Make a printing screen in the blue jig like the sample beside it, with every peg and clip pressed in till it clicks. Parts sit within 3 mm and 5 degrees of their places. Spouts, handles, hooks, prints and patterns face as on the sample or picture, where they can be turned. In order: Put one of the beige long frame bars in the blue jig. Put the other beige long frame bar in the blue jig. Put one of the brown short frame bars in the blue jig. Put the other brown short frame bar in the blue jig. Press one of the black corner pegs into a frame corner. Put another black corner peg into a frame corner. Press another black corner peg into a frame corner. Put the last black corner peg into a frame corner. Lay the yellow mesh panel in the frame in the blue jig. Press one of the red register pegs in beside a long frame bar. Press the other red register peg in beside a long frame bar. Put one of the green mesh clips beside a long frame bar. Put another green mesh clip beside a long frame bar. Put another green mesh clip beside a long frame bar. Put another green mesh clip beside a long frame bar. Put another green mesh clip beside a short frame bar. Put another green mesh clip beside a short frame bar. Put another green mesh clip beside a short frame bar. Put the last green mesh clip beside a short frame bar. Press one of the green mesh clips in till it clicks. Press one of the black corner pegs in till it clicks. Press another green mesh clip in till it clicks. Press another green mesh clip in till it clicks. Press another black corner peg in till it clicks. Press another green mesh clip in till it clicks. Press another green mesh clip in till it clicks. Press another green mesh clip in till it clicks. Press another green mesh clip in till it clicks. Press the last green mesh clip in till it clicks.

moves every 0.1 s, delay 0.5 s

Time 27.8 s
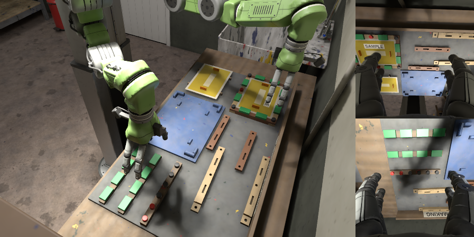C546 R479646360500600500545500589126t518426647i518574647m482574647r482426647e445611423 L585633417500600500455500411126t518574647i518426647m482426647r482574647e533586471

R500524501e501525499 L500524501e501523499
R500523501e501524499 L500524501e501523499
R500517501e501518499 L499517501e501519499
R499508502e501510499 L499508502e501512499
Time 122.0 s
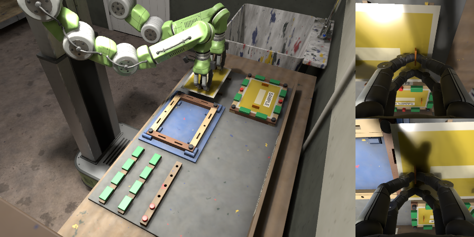C546 R530678473510599495545500589000t518495646i518508646m482505646r482496646e450635460 L549679511509599496545500589000t518507646i518495645m482495645r482505645e472641530

R477499453 L477499453
R477499453 L477499453
R477499454 L478499454
R478500455 L478499456
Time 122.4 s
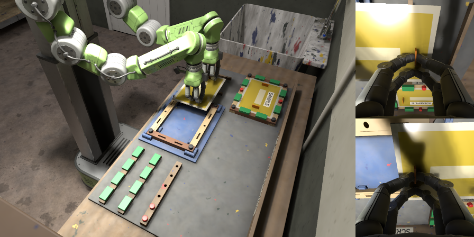C546 R519678451510599496545500590000t518495646i518508646m482505646r482496646e441640452 L539678489509599496545499589000t518507646i518495645m482495645r482505645e468642525

R481503461 L481502462
R485506470 L485505470
R490506483 L491506483
R495506494 L496505494
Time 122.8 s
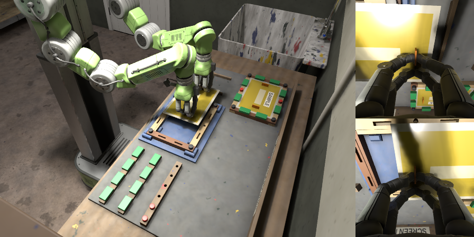C546 R510678431510599496545500590000t518495646i518508646m482505646r482496646e433643445 L529678468509600496545499589000t518507646i518495645m482495645r482505645e467642518

L498503499
hold
hold
hold
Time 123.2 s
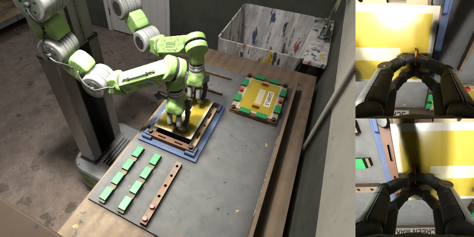C546 R503679415509599496545500590000t518495646i518508646m482505646r482496646e428644440 L522680453509600496545499589000t518507646i518495645m482495645r482505645e467641511

R500501500501500500500
R501502500 L500500501501499500500
R501503500501500500500 L500501501
R500504501 L500503501
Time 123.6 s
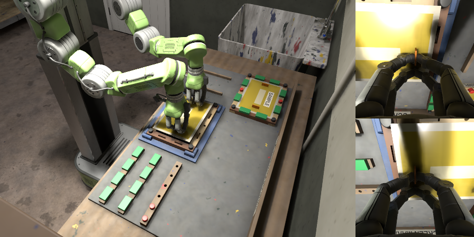C546 R502681414509599495545500589000t518495646i518508646m482505646r482496646e427645440 L522681452509599496545500589000t518507646i518495645m482495645r482505645e467642510

R499505501 L500505501
R499505501 L499506501500500500500
R499506501 L499506500
R499506501 L499506500
R500506500 L499506501
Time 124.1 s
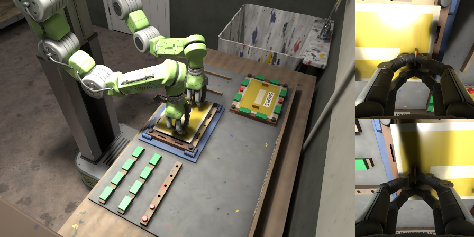C546 R503682414509600496544499590000t518495646i518508646m482505646r482496646e428645439 L522681452509600497544499590000t518507646i518495645m482495645r482505645e467642510

R500504501 L499505501
R499502501
R499502501
hold
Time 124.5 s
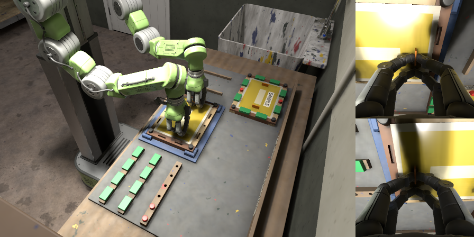C546 R503684414509600497545499590000t518495646i518508646m482505646r482496646e427646439 L522684452509600497544499590000t518507646i518495645m482495645r482505645e467643510

hold
R499501501t500510495i500484492m500484492r500517491 Lt500489495i500515492m500516492r500484492
Rt499500500i500499500m500499500r500501500 L499500500t499500500i500501500m500501500r500499500
Rt500499500i500501500m500501500r500499500 Lt500501500i500499500m500499500r500501500
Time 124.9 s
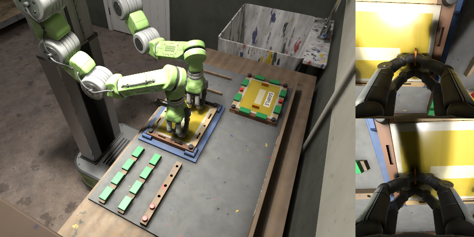C546 R503686414509600497544499590000t518495646i518508646m482505646r482496646e427646440 L522686452509600497544499590000t518507646i518495645m482495645r482505645e467643510

Rt500499500i500502500m500501500r500499500 Lt500501500i500499500m500499500r500501500
Rt500498499m500501499r500499499 Lt500501499i500498499m500499499r500501499
Rt500497500i500503500m500502499r500498499 L500500501t500502499i500497499m500498499r500502499
R499499501t500490501i500510501m500509500r500490500 L500499501t500510500i500489500m500490500r500510500
R499496500t500483501i500518501m500513500r500485500 L499496501t500517501i500485501m500486501r500514501
R498489499500499500500t501482501 L499489501t500512501m500487501r500513501
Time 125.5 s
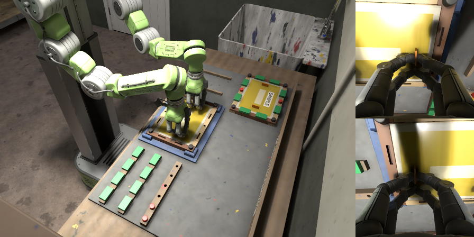C546 R503686414509600497544499590000t518493646i518509646m482507647r482494647e427646439 L522686452509600497544499590000t518509646i518493646m482493646r482507646e467643510

R497483496500497500500t500493500i500506500m500507500 L499482502t500504501i500493501
R495482486500491500500t500501500i500499500r500497500 L501478507t500499500
R492485475500484501500 L503478515500500501500
R489491463500476501500i500497500 L507482527
R487496454500470501500 L510488538501500502500
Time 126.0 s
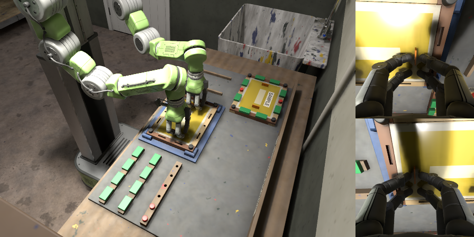C546 R503685414509600497544499590018t518484646i518518646m482515646r482486647e427646439 L522685452509600497545499590019t518519646i518484646m482485646r482515646e467643510

R486499450500468501500i500499500 L512492546
R486499449500467500500e503494486 L513494549502500502500e497491521
R485499450500466499500e502498486 L513494550e497488520
R485499450500466499500 L513494551501500502500
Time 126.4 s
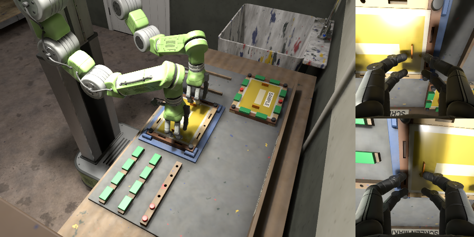C546 R501679408509600498532499595030t518477646i518523646m482521646r482478647e428643437 L523677455509600496545499590030t518523646i518478646m482478647r482522647e467641511

R485499449501467499500 L513495551501500502500
R486498449500467499500 L513495550502500502500
R486499449500467498500 L513495551502500502500
R486500451500468497500 L513494550502500502500
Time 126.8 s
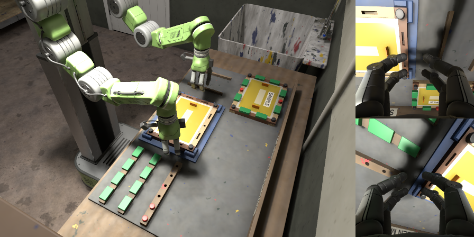C546 R495678387508600503487498599028t518478646i518522646m482521646r482478647e430639427 L528673473506600497545500589030t518523646i518477646m482477647r482523647e467638519

R487503457500472497500 L512494548
R489507466499478498500 L511495543501500501500
R493513480499486498500 L508497533501500501500
R497517492499493499500 L505497522
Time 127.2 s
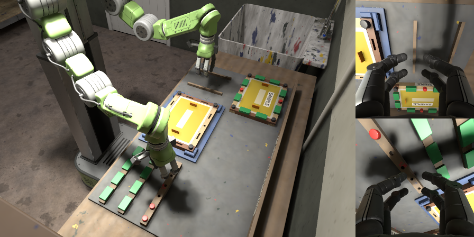C546 R489678366507599509441497581028t518478646i518522646m482521646r482478647e432632414 L533671495503600498545500589030t518523646i518477646m482477647r482523647e466635527

R499515499 L502498511
R500509500 L500499504501500500500
hold
hold
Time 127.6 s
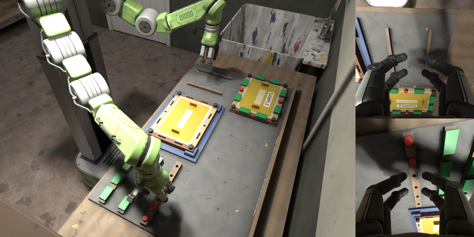C546 R484680347506599513414498551028t518478646i518522646m482521646r482478647e434624401 L539669515501600499545501589030t518523646i518477646m482477647r482523647e467632532

hold
hold
hold
hold
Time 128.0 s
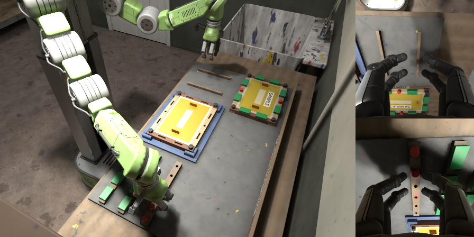C546 R484686344506599513411499545028t518478646i518522646m482521646r482478647e434624399 L540668521500600500545500589030t518523646i518477646m482477647r482523647e468630533

R500499503 L500500501
hold
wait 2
R498503501500499499500t500504500i500495500m500496500r500505500
R497506501
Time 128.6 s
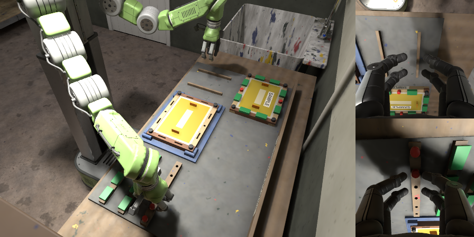C546 R484686344506599513411500545028t518478646i518522646m482521646r482478647e434624399 L540668521500600500545500589030t518523646i518477646m482477647r482523647e468630533

Rt500504500m500496500r500505500
Rt500504500i500495500m500496500r500505500
Rt500504500i500495500m500496500r500505500
Rt500504500m500496500r500505500
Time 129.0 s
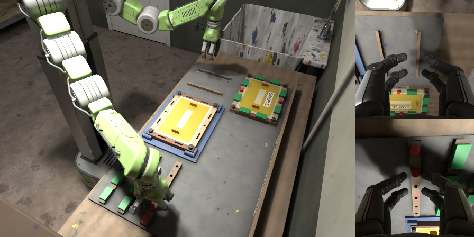C546 R484686345506599513411500545028t518478646i518522646m482521646r482478647e434625399 L540668521500600500545500589030t518523646i518477646m482477647r482523647e468630533

Rt500499500i500499500m500496500r500505500
R499500501t500499500m500496500r500505500
Rm500496500r500505500
Rm500496500r500505500
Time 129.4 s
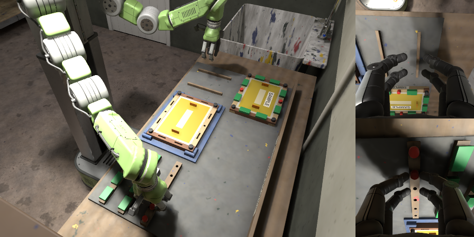C546 R483688345507599513410500545016t518484646i518516646m482516646r482484647e434625400 L540668521500600500545500589030t518523646i518477646m482477647r482523647e468630533

Rm500496500r500505500
Rm500496500
Rm500495500
Rt500509497i500487495m500488495r500513494
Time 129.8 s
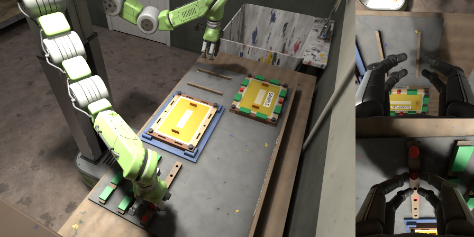C546 R483688345507599513410500545015t518483647i518515647m482512646r482490647e434625400 L540668521500600500545500589030t518523646i518477646m482477647r482523647e468630533

Rt500527486i500463478m500465476r500536474
R499498501t500539473i500449456m500452453r500550450
R499494501t500542468i500446448m500449445r500551442
R500490501r500551443
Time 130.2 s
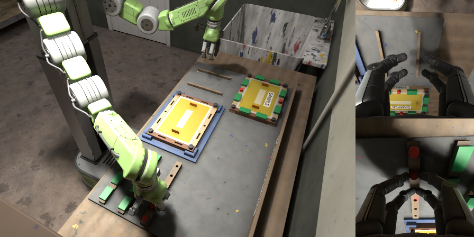C546 R483688345507599513410500545015t518483647i518515647m482509647r482494647e434625400 L540668521500600500545500589030t518523646i518477646m482477647r482523647e468630533

R500483501t500538472i500447452m500451451r500550448
R500477503t500533478i500451460m500455460r500546457
R504477510t500528484i500456469m500460469r500541466
R509481518500500500500t500523488i500463477m500467477r500535475
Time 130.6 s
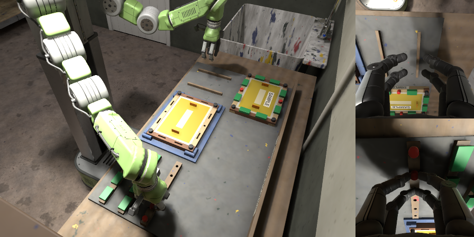C546 R483688345507599513410500545010t518487645i518512646m482505645r482496646e434626400 L540668521500600500545500589030t518523646i518477646m482477647r482523647e468630533

R515488529t501521489i500465479m500469479r500533477
R520494539
R524498544t500526486i500460474m500463473r500538471
R525499546i500461474
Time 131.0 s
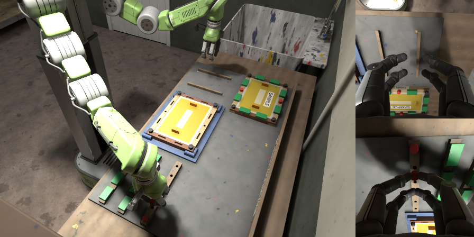C546 R484681345507599513411501545009t518488645i518513646m482505645r482497645e434624400 L540668521500600500545500589030t518523646i518477646m482477647r482523647e468630533

R525499546t500522489i500466480m500469479r500533477
R525499545
R525500546t500520490i500469482m500471482r500530480
R524500546
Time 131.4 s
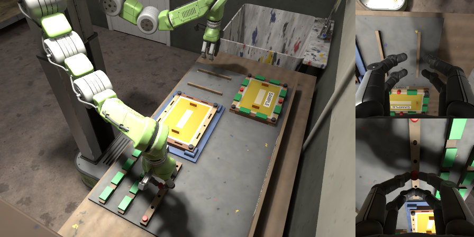C546 R491676359507599512411501545010t519487645i518512646m482506645r482496646e435626406 L540668521500600500545500589030t518523646i518477646m482477647r482523647e468630533

R524499545
R524499545
R525499546
R524499545
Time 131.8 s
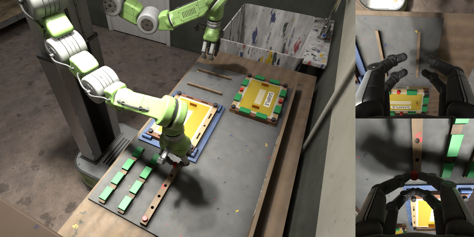C546 R502677378506599512411500545010t519487645i518512646m482506645r482496646e438629416 L540668521500600500545500589030t518523646i518477646m482477647r482523647e468630533

R524499545
R524499545t500523489i500466479m500468479r500533477
R524500543t500520490i500469482m500471481r500530480
R522501541
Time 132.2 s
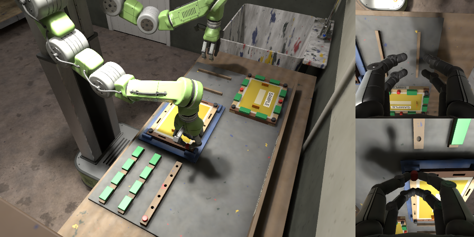C546 R513676398506599512411500545010t518487645i518513646m482506645r482496646e442631425 L540668521500600500545500589030t518523646i518477646m482477647r482523647e468630533

R516504532t500523488i500466479m500468479r500533477
R511507522
R505507510t500520490i500469482m500471482r500530480
R501506503
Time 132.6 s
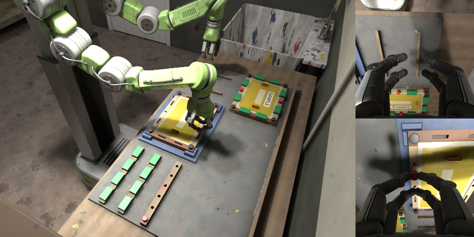C546 R524677417506599512410500545010t518486646i518512646m482506645r482496646e447631432 L540668521500600500545500589030t518523646i518477646m482477647r482523647e468630533

R499503500
R498501500
R498500500500500500500
hold
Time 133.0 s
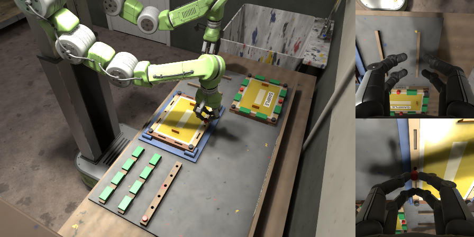C546 R531679430506599512411500545010t518486646i518512646m482506645r482496646e452630437 L541668521500600500545500589030t518523646i518477646m482477647r482523647e468630533

hold
R497500499
R496501498
R496502498
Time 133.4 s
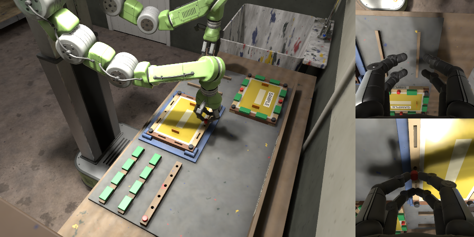C546 R531680430506599512411500545010t518486646i518512646m482506645r482496646e452631438 L540668521500600500545500589030t518523646i518477646m482477647r482523647e468630533

R498502499
R499503500
R499504500
R498507500
R498509500
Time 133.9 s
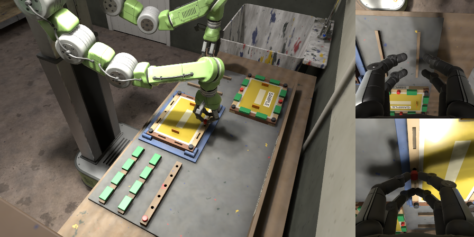C546 R530681429506599512411500545010t518486646i518512646m482506645r482496646e452631438 L541668521500600500545500589030t518523646i518477646m482477647r482523647e468630533

R497511500
R495514500t500525487i500463477m500465476r500536474
R495516500t500529483i500459471m500461469r500540467
R495519501t500533479i500455466m500457463r500544461
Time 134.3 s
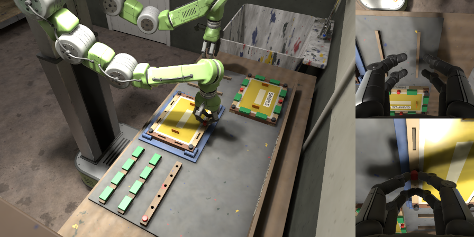C546 R530683429506599512411500545010t518486646i518512646m482506645r482496646e451631438 L541668521500600500545500589030t518523646i518477646m482477647r482523647e468630533

R495518501t500537475i500451460m500453457r500547454
Rt500541470i500450456m500451450r500550447
R496510500t501542468i500448452m500450446r500551443
R497505500
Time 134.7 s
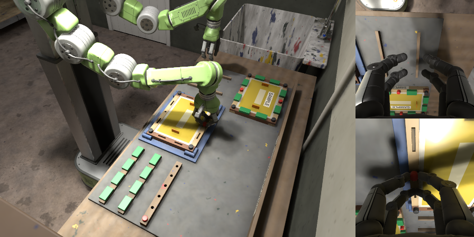C546 R530685429507599512411501545009t518486645i518512645m482506645r482497646e451632438 L540668521500600500545500589030t518523646i518477646m482477647r482523647e468630533

R498502500m500450447
R499499500
R499498500t500541470
hold
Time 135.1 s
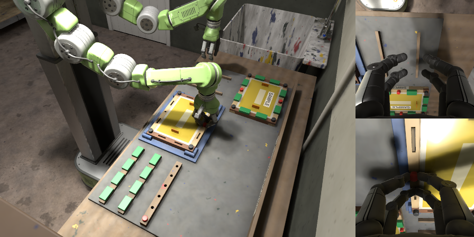C546 R530686429507599511411502545009t518486645i518511644m482505645r482497645e451633438 L540668521500600500545500589030t518523646i518477646m482477647r482523647e468630533

hold
hold
hold
R498499499
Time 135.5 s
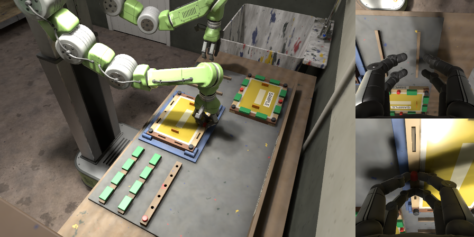C546 R530686429506599512410500545009t519487645i518511644m482505645r482497645e451633438 L541668521500600500545500589030t518523646i518477646m482477647r482523647e468631533

Rt499539472i500449454m500451451r500550447
hold
Rt500535477i500452462m500455459r500547456
Rt501531482i501458470m500460468r500542465
Rt501529484i501459472m500462471r500540468
Rt500515493i500477489m500478488r500523487
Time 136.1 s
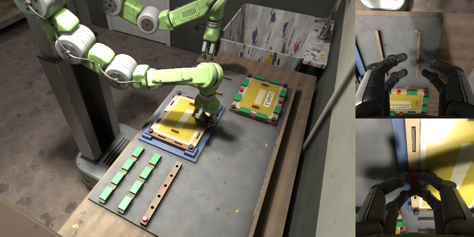C546 R530686429506599512410500545009t519487645i518511644m482505645r482497645e451633438 L541668521500600500545500589030t518523646i518477646m482477647r482523647e468630533

R499499499t499500499i500499500m500499500r500501500
R499499499i500501500m500501500r500499500
Rt500500499
Rt500499500i500501500m500501499r500499499
Rt500498500i500502500m500501499r500499499
R499498500t500492501i500508501m500511500r500490500
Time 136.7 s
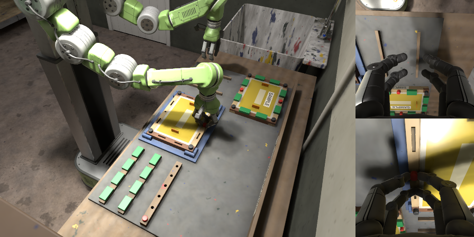C546 R530686429506599512411500545009t519486645i518511645m482506645r482497646e451632438 L540668521500600500545500589030t518523646i518477646m482477647r482523647e468630533

R499496500t500492501i500510501m500512501r500485500
R497491498t500495501i500508501m500511501
R495486494t500500501i500502501
R490485485t501502500
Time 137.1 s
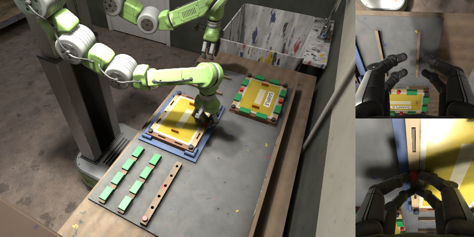C546 R530686429506599512411500545015t518483645i518514645m482508646r482494646e451632438 L540668521500600500545500589030t518523646i518477646m482477647r482523647e468630533

R483488472i500499500
R477493461t500501500m500501500
R474498455
R473500452
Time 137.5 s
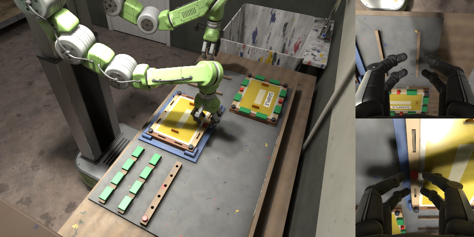C546 R530683428506599512411500545031t518476646i518523646m482520646r482481646e451632437 L541668521500600500545500589030t518523646i518477646m482477647r482523647e468630533

R473500452
R473499452
R473499452
R473500452
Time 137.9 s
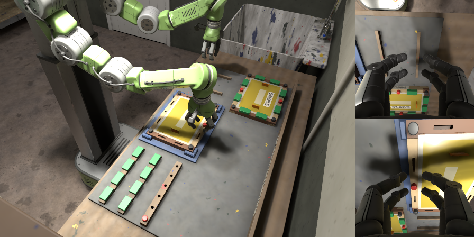C546 R524679418507599512411500545028t519478646i518522647m482521646r482479646e447632433 L540668521500600500545500589030t518523646i518477646m482477647r482523647e468630533

R473500452
R473499452
R473499453
R473499453
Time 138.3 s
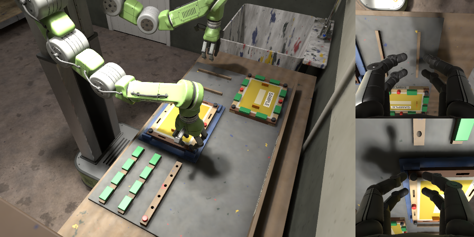C546 R511679395507599513411500545028t518478646i518522646m482522646r482479646e442632425 L540668521500600500545500589030t518523646i518477646m482477647r482523647e468630533

R473499452
R473499452
R473499453
R474500455
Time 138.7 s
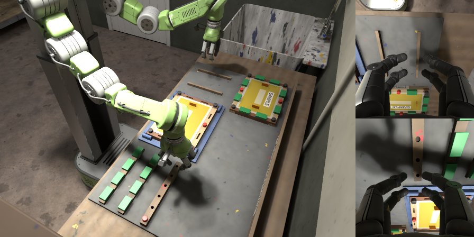C546 R501679376507599513411500545028t518478646i518522646m482522646r482479646e438630416 L540668521500600500545500589030t518523646i518477646m482477647r482523647e468630533

R476502458
R481506468
R488512480
R493514491
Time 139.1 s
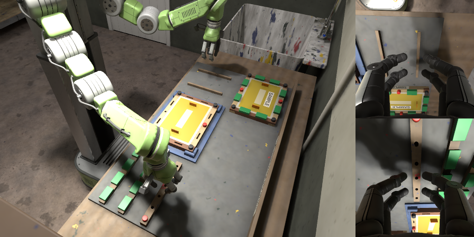C546 R490679355506599513411500545028t518478646i518522646m482522646r482479646e436626405 L540668521500600500545500589030t518523646i518477646m482477647r482523647e468630533

R498511498
R499507501
hold
hold
